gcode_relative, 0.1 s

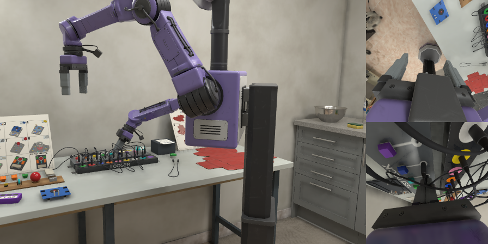R 665 -400 67, 40 37 -84, -70 71 -3, 5. L 537 150 428, 0 0 -100, 0 -100 0, 94. Base. Camera -127 1146 503, 26 -95 -16, -97 -26 1

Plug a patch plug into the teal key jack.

T1 G91 G1 X0.0 Y0.0 Z0.0 A0.0 B0.0 C0.0 S0.0
